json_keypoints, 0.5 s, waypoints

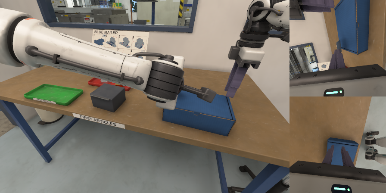R 594 -303 133, 2 -1 -100, -95 31 -2, 31. L 578 -92 167, 83 -28 -48, -45 15 -88, 0. Base. Head 2 34. Camera 159 3 394, 83 3 -56, 3 -100 0
{"right": {"points": [590.8, -302.6, 253.4, 617.7, -311.2, 134.0, 569.3, -295.4, 132.8]}, "left": {"points": [478.0, -58.3, 224.0, 573.5, -90.1, 157.9, 582.6, -93.1, 175.5]}, "base": [0.0, 0.0, 0.000], "head": [0.034, 0.592]}

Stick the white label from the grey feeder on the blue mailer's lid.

{"right": {"points": [590.8, -302.6, 253.5, 617.7, -311.2, 134.1, 569.2, -295.3, 132.9]}, "left": {"points": [475.1, -175.6, 229.0, 569.3, -206.3, 160.5, 578.8, -209.5, 177.9]}, "base": [0.2, 0.0, 0.000]}
